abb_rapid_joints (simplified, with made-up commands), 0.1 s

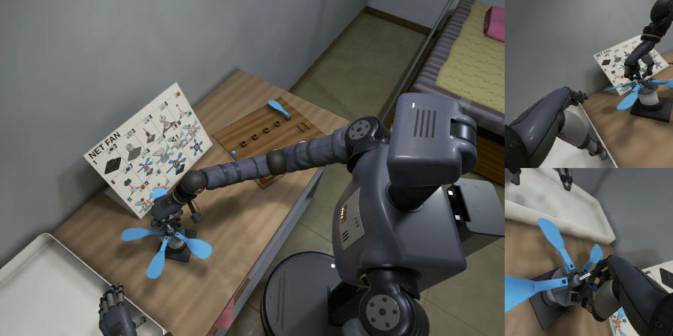R joints 43 12 -38 82 26 -72 11, 640 -51 113, 4 -1 -100, 90 43 3, 2, tips 17 35 106, 19 58 105, 6 45 63, -10 43 56, -22 42 51. L joints 48 41 -46 64 120 -46 -56, 668 213 152, 17 -54 -82, -67 55 -50, 96, tips 15 12 123, 21 -106 124, 4 -106 125, -13 -107 122, -28 -104 102. Torso joints 723. Base. Camera 358 361 1088, 2 -57 -82, -99 -11 5
T_ROB_R: MoveAbsJ [42.7,11.7,-38.3,82.2,25.6,-72.0,11.1], v10, fine, tool0;
T_ROB_R: g_MoveTo 1.7;
T_ROB_R: Set_thumb [16.7,34.8,106.4];
T_ROB_R: Set_index [18.8,58.3,105.0];
T_ROB_R: Set_middle [6.2,44.7,63.0];
T_ROB_R: Set_ring [-10.4,42.8,55.6];
T_ROB_R: Set_little [-22.0,41.7,51.0];
T_ROB_L: MoveAbsJ [47.8,41.0,-45.9,63.8,120.3,-46.5,-55.9], v10, fine, tool0;
T_ROB_L: g_MoveTo 96.0;
T_ROB_L: Set_thumb [15.1,12.0,123.1];
T_ROB_L: Set_index [21.1,-105.7,124.2];
T_ROB_L: Set_middle [4.0,-106.2,125.3];
T_ROB_L: Set_ring [-12.5,-106.9,121.5];
T_ROB_L: Set_little [-28.1,-104.4,102.2];
Set_torso [723.2];
Set_base [0.0,0.0,0.0];

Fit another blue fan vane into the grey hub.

T_ROB_R: MoveAbsJ [41.2,12.3,-36.8,83.0,27.3,-69.9,10.9], v60, fine, tool0;
T_ROB_R: g_MoveTo 0.1;
T_ROB_R: Set_thumb [18.8,45.9,100.4];
T_ROB_R: Set_index [20.0,51.2,103.0];
T_ROB_R: Set_middle [6.2,44.7,63.4];
T_ROB_R: Set_ring [-10.6,43.0,55.2];
T_ROB_R: Set_little [-21.5,41.4,51.3];
T_ROB_L: MoveAbsJ [47.9,40.9,-45.9,63.6,120.3,-46.5,-56.0], v10, fine, tool0;
